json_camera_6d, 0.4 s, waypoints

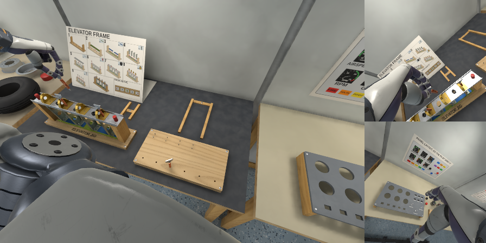R 580 131 81, 0 62 79, 56 -65 51, 96, tips 15 -12 123, 21 106 124, 4 106 125, -13 107 122, -28 104 102. L -434 -165 549, 0 62 79, -43 71 -56, 0, tips 15 -40 124, 24 -54 125, 6 -54 125, -10 -42 56, -22 -42 51. Base. Camera 701, 0 -62 -79
{"right": {"position": [0.580, 0.131, 0.081], "rotation": [-0.829, -0.440, 0.344, 0.559, -0.653, 0.511], "gripper": 0.096, "thumb": [0.015, -0.012, 0.123], "index": [0.021, 0.106, 0.124], "middle": [0.004, 0.106, 0.125], "ring": [-0.013, 0.107, 0.122], "little": [-0.028, 0.104, 0.102]}, "left": {"position": [-0.434, -0.165, 0.549], "rotation": [0.904, 0.335, -0.267, -0.428, 0.711, -0.558], "gripper": 0.000, "thumb": [0.015, -0.040, 0.124], "index": [0.024, -0.054, 0.125], "middle": [0.006, -0.054, 0.125], "ring": [-0.010, -0.042, 0.056], "little": [-0.022, -0.042, 0.051]}, "base": [0.000, 0.000, 0.000]}

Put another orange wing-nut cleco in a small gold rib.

{"right": {"position": [0.581, 0.131, 0.081], "rotation": [-0.829, -0.440, 0.344, 0.559, -0.653, 0.512], "gripper": 0.096, "thumb": [0.015, -0.012, 0.123], "index": [0.021, 0.106, 0.124], "middle": [0.004, 0.106, 0.125], "ring": [-0.013, 0.107, 0.122], "little": [-0.028, 0.104, 0.102]}, "left": {"position": [-0.479, -0.212, 0.569], "rotation": [1.000, 0.001, 0.001, 0.000, 0.785, -0.620], "gripper": 0.000, "thumb": [0.017, -0.051, 0.120], "index": [0.022, -0.048, 0.123], "middle": [0.006, -0.048, 0.121], "ring": [-0.010, -0.042, 0.056], "little": [-0.021, -0.042, 0.051]}, "base": [0.000, 0.000, 0.000]}
